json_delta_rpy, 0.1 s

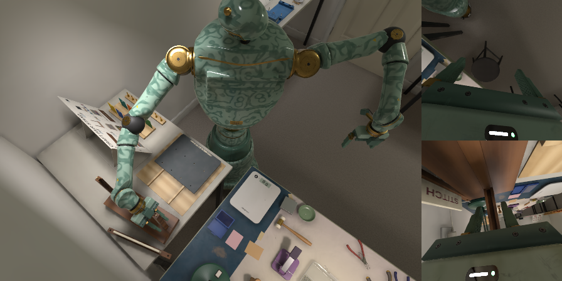R 594 -315 81, 35 65 -68, -88 48 0, 40. L 267 526 216, 0 0 -100, 0 100 0, 110. Base. Camera 805 -100 1156, -50 -2 -87, -3 100 0

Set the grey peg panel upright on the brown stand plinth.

{"right": {"position": {"x": -6.3, "y": -9.5, "z": 12.4}, "rotation": {"roll": -0.7, "pitch": 0.0, "yaw": 0.0}}}
